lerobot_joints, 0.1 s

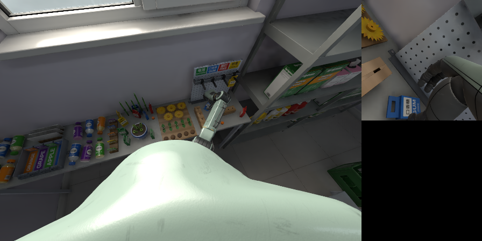R joints 36 28 73 27 -66 -61, 682 -329 897, 15 -22 -96, 95 30 8, 59, tips 20 18 148, 31 98 150, 8 96 149, -14 49 79. Torso joints 716. Base. Camera 96 -10 1679, 50 -7 -87, -14 -99 0
{"j1.pos": 36.1, "j2.pos": 27.8, "j3.pos": 72.9, "j4.pos": 26.7, "j5.pos": -65.7, "j6.pos": -61.2, "grip.pos": 52, "thumb_x.pos": 19.8, "thumb_y.pos": 18.4, "thumb_z.pos": 148.4, "index_x.pos": 30.8, "index_y.pos": 98.2, "index_z.pos": 150.0, "middle_x.pos": 8.0, "middle_y.pos": 95.6, "middle_z.pos": 149.3, "ring_x.pos": -13.6, "ring_y.pos": 48.8, "ring_z.pos": 78.5, "t1.pos": 715.6, "forward.pos": 0.0, "left.pos": 0.0, "turn_left.pos": 0.0}

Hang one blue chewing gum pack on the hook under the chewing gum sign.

{"j1.pos": 37.5, "j2.pos": 29.9, "j3.pos": 68.9, "j4.pos": 32.5, "j5.pos": -70.3, "j6.pos": -77.2, "grip.pos": 50, "thumb_x.pos": 19.8, "thumb_y.pos": 17.8, "thumb_z.pos": 148.7, "index_x.pos": 30.7, "index_y.pos": 97.0, "index_z.pos": 150.0, "middle_x.pos": 8.0, "middle_y.pos": 95.5, "middle_z.pos": 149.3, "ring_x.pos": -13.7, "ring_y.pos": 48.7, "ring_z.pos": 79.2, "t1.pos": 715.6, "forward.pos": -0.1, "left.pos": 0.0, "turn_left.pos": 0.0}
